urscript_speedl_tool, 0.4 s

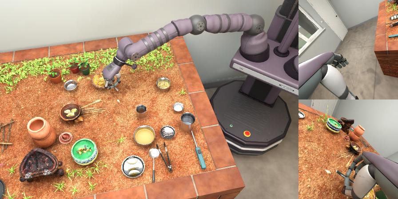R -201 1106 894, -5 100 -3, -79 -5 -61, 0, tips 17 32 122, 18 48 124, 7 38 65, -9 36 57, -23 36 52. L 709 898 442, 0 100 0, 56 0 83, 114, tips 15 24 137, 21 -109 141, 4 -109 141, -13 -110 136, -28 -111 118. Camera 1905, 0 81 59, 100 0 0

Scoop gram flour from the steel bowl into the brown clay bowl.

speedl(in_tool([-0.013, 0.034, -0.038, -0.19, 0.44, 0.54]), a=5) # right
rq_move(255) # right
set_thumb([0.000, 0.000, 0.000]) # right
set_index([0.000, 0.000, 0.000]) # right
set_middle([0.000, 0.000, 0.000]) # right
set_ring([0.000, 0.000, 0.000]) # right
set_little([0.000, 0.000, 0.000]) # right
speedl(in_tool([0.000, 0.002, -0.001, 0.00, 0.00, 0.00]), a=5) # left
rq_move(0) # left
set_thumb([0.000, 0.000, 0.000]) # left
set_index([0.000, 0.000, 0.000]) # left
set_middle([0.000, 0.000, 0.000]) # left
set_ring([0.000, 0.000, 0.000]) # left
set_little([0.000, 0.000, 0.000]) # left
